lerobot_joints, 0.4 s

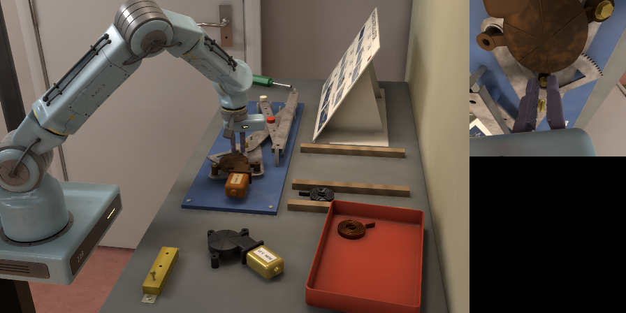R joints -13 43 38 100 -49 57 -54, 474 324 56, 0 0 -100, -96 -26 0, 12. Torso joints 572. Base. Camera 768 -1007 727, -19 87 -46, 98 20 -4
{"j1.pos": -12.9, "j2.pos": 43.0, "j3.pos": 37.8, "j4.pos": 99.8, "j5.pos": -49.0, "j6.pos": 57.1, "j7.pos": -54.3, "grip.pos": 17, "t1.pos": 571.8, "forward.pos": 0.0, "left.pos": 0.0, "turn_left.pos": 0.0}

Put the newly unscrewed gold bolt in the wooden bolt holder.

{"j1.pos": -14.0, "j2.pos": 42.7, "j3.pos": 36.0, "j4.pos": 99.4, "j5.pos": -47.2, "j6.pos": 56.7, "j7.pos": -46.7, "grip.pos": 0, "t1.pos": 571.8, "forward.pos": 0.0, "left.pos": 0.0, "turn_left.pos": 0.0}
